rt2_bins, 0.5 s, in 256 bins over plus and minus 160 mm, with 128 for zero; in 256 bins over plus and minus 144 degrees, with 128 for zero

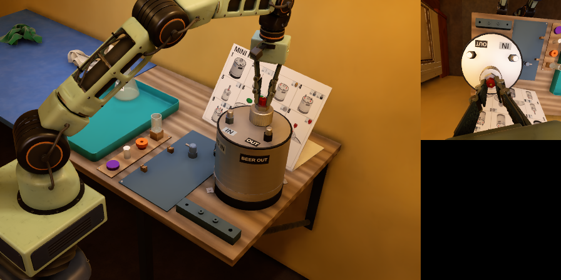R 615 -201 1100, 0 0 -100, -34 94 0, 20. Base. Camera -428 -765 1813, 65 46 -60, 60 -79 5

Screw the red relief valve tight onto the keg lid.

0 128 127 128 128 128 80 241 128 128 128
